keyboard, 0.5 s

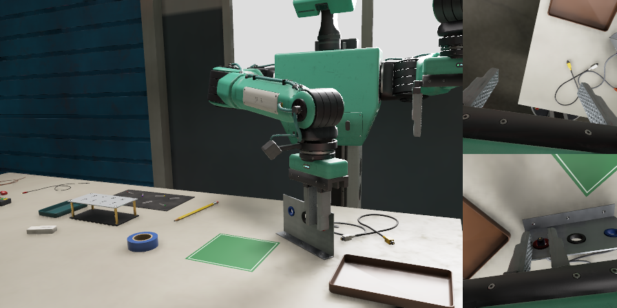R 150 259 715, 0 100 0, -47 0 88, 22. L 377 92 674, 0 100 0, -92 0 39, 110. Camera 324, -1 17 98, 100 4 0

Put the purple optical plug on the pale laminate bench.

R> a1 x12
